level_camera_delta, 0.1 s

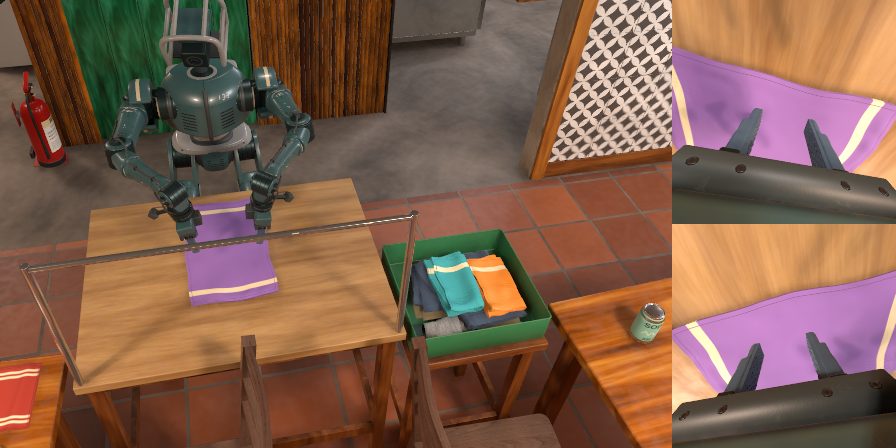R -406 1355 1334, 12 99 10, -21 -7 97, 55. L -217 1359 1378, -15 99 6, 20 9 -98, 55. Base. Camera 2242, 1 69 72, 100 -1 0

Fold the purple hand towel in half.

R502499490499500500500 L502499490499500499500 B500500500
